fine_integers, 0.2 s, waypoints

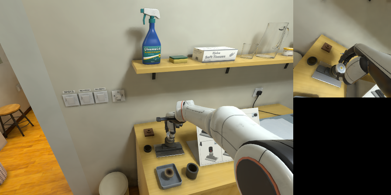R 653 161 1024, 1 0 -100, 97 24 0, 39, tips 22 35 176, 33 95 177, 9 96 177, -14 60 80, -31 60 73. Base. Camera 31 176 1599, 86 18 -48, 20 -98 0
65268,16135,102364,19328,24674,1,3903,2157,3526,17614,3344,9524,17709,854,9593,17689,-1444,5985,7966,-3122,5999,7257,0,0,0

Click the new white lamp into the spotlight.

65312,16106,102533,19359,24703,-57,2436,2158,4471,17465,3294,9271,17659,854,9239,17587,-1475,6026,7923,-3066,5991,7256,6,-8,0
